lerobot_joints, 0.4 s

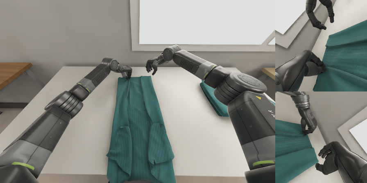R joints 90 24 -83 59 84 -50 -8, 696 -99 887, 10 0 -99, 74 66 8, 26, tips 15 27 125, 21 67 125, 4 67 125, -13 68 122, -28 70 109. L joints 73 15 -56 52 64 -52 -21, 710 73 821, 16 -1 -99, -70 71 -12, 0, tips 15 -42 126, 22 -53 127, 2 -47 125, -12 -46 122, -28 -49 109. Torso joints 225. Base. Head 0 42. Camera 131 -1 1310, 67 0 -75, 0 -100 0
{"right_j1.pos": 90.2, "right_j2.pos": 23.8, "right_j3.pos": -82.9, "right_j4.pos": 59.5, "right_j5.pos": 84.3, "right_j6.pos": -49.7, "right_j7.pos": -8.1, "right_grip.pos": 27, "right_thumb_x.pos": 15.5, "right_thumb_y.pos": 26.7, "right_thumb_z.pos": 124.6, "right_index_x.pos": 21.0, "right_index_y.pos": 66.9, "right_index_z.pos": 125.5, "right_middle_x.pos": 4.1, "right_middle_y.pos": 67.5, "right_middle_z.pos": 125.0, "right_ring_x.pos": -12.8, "right_ring_y.pos": 67.7, "right_ring_z.pos": 121.9, "right_little_x.pos": -27.7, "right_little_y.pos": 69.7, "right_little_z.pos": 109.3, "left_j1.pos": 73.0, "left_j2.pos": 14.5, "left_j3.pos": -56.2, "left_j4.pos": 51.7, "left_j5.pos": 63.8, "left_j6.pos": -52.1, "left_j7.pos": -21.2, "left_grip.pos": 0, "left_thumb_x.pos": 15.4, "left_thumb_y.pos": -41.7, "left_thumb_z.pos": 125.8, "left_index_x.pos": 21.7, "left_index_y.pos": -53.5, "left_index_z.pos": 126.6, "left_middle_x.pos": 2.2, "left_middle_y.pos": -46.9, "left_middle_z.pos": 125.5, "left_ring_x.pos": -12.4, "left_ring_y.pos": -46.3, "left_ring_z.pos": 121.8, "left_little_x.pos": -27.6, "left_little_y.pos": -49.1, "left_little_z.pos": 109.3, "t1.pos": 225.0, "forward.pos": 0.0, "left.pos": 0.0, "turn_left.pos": 0.0, "pan.pos": -0.1, "tilt.pos": 42.1}

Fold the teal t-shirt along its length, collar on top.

{"right_j1.pos": 90.2, "right_j2.pos": 23.7, "right_j3.pos": -82.8, "right_j4.pos": 59.3, "right_j5.pos": 84.4, "right_j6.pos": -49.7, "right_j7.pos": -8.2, "right_grip.pos": 26, "right_thumb_x.pos": 15.8, "right_thumb_y.pos": 26.3, "right_thumb_z.pos": 124.5, "right_index_x.pos": 20.8, "right_index_y.pos": 67.7, "right_index_z.pos": 125.1, "right_middle_x.pos": 3.7, "right_middle_y.pos": 67.8, "right_middle_z.pos": 125.6, "right_ring_x.pos": -12.8, "right_ring_y.pos": 67.7, "right_ring_z.pos": 121.8, "right_little_x.pos": -27.2, "right_little_y.pos": 70.1, "right_little_z.pos": 109.7, "left_j1.pos": 72.8, "left_j2.pos": 14.6, "left_j3.pos": -56.1, "left_j4.pos": 51.1, "left_j5.pos": 64.1, "left_j6.pos": -51.9, "left_j7.pos": -22.0, "left_grip.pos": 0, "left_thumb_x.pos": 19.2, "left_thumb_y.pos": -77.8, "left_thumb_z.pos": 108.4, "left_index_x.pos": 19.2, "left_index_y.pos": -32.0, "left_index_z.pos": 117.1, "left_middle_x.pos": 4.9, "left_middle_y.pos": -38.6, "left_middle_z.pos": 120.6, "left_ring_x.pos": -12.4, "left_ring_y.pos": -47.9, "left_ring_z.pos": 121.9, "left_little_x.pos": -28.0, "left_little_y.pos": -50.1, "left_little_z.pos": 109.3, "t1.pos": 224.8, "forward.pos": 0.1, "left.pos": 0.0, "turn_left.pos": 0.0, "pan.pos": -0.1, "tilt.pos": 42.0}
